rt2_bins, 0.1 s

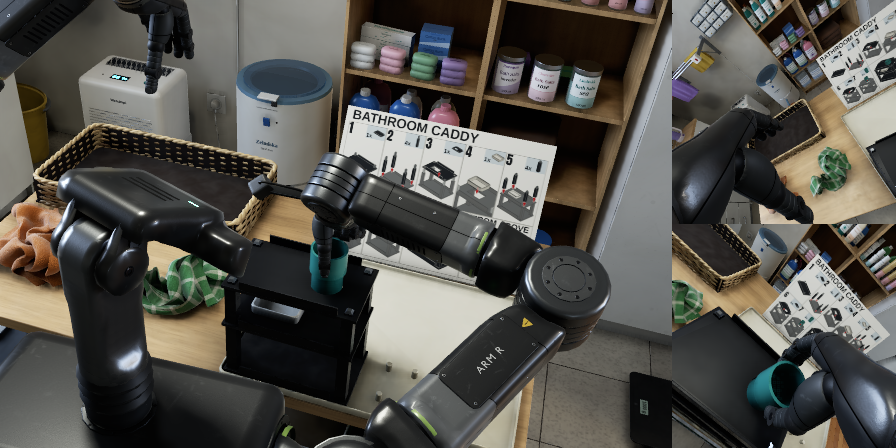R 472 -95 262, 0 -1 -100, 100 9 0, 50, tips 15 15 124, 24 80 125, 6 81 125, -10 43 56, -22 42 51. L 489 153 524, 0 0 -100, -100 0 0, 96, tips 15 12 123, 21 -106 124, 4 -106 125, -13 -107 122, -28 -104 102. Base. Camera -421 -273 996, 79 15 -59, 23 -97 6

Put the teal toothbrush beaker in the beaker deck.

0 128 128 126 128 128 128 160 128 128 128 128 128 128 128 128 128 128 128 128 128 128 128 128 128 128 128 128 128 0 128 128 128 128 128 128 128 128 128 128 128 128 128 128 128 128 128 128
